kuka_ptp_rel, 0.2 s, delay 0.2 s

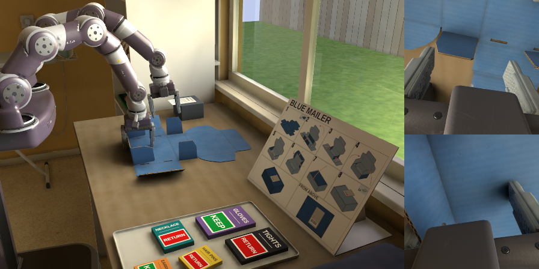R joints -25 42 29 83 17 25 -81, 435 15 17, -1 13 -99, 100 -1 -1, 93. L joints -10 41 23 68 -2 41 -80, 562 109 104, 11 0 -99, -99 1 -11, 93. Torso joints 664. Base. Camera 321 -1429 667, 23 89 -39, 97 -25 -1

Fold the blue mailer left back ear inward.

R: PTP_REL {A1 0.01, A2 0.08, A3 -0.05, A4 -0.09, A5 -0.04, A6 0.07, A7 0.04}
R: GRIP(94.0)
L: PTP_REL {A1 0.07, A2 0.32, A3 -0.14, A4 -0.34, A5 0.04, A6 0.18, A7 -0.10}
